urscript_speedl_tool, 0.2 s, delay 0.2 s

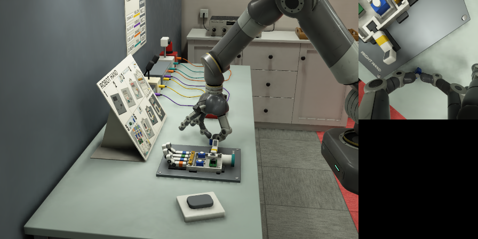R 121 618 1344, 0 100 0, -70 0 71, 9, tips 0 -17 158, 30 124 157, 0 15 160, -30 125 157. Camera 643, 0 38 93, 100 0 0

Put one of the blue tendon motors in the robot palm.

speedl(in_tool([0.000, 0.000, 0.000, 0.00, 0.00, 0.00]), a=5)
rq_move(255)
set_thumb([0.000, -0.009, 0.001])
set_index([0.000, -0.008, 0.008])
set_middle([0.000, 0.000, 0.000])
set_ring([0.000, 0.000, 0.000])
